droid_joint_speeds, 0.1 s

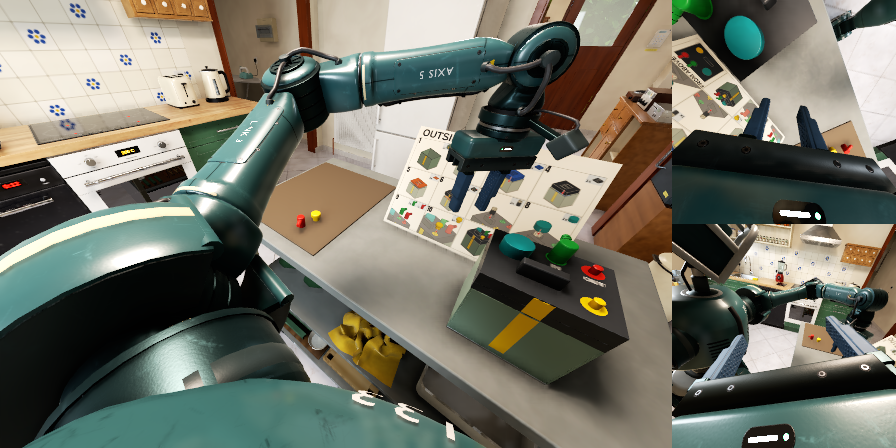R joints 58 29 -6 107 135 -88 137, 332 -126 423, -36 93 -7, 86 36 36, 110. L joints 112 34 -95 88 -72 98 -72, 484 152 233, 0 0 -100, -79 61 0, 39. Torso joints 356. Base. Head 48 39. Camera 87 64 455, 52 58 -63, 74 -67 0

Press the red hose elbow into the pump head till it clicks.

[0.00, 0.00, 0.00, 0.00, 0.00, 0.00, 0.00, 0.00, 0.02, 0.28, -0.06, 0.22, -0.02, -0.03, 0.59, 0.65, 0.000, 0.000, 0.000, 0.00, 0.00, 0.00]
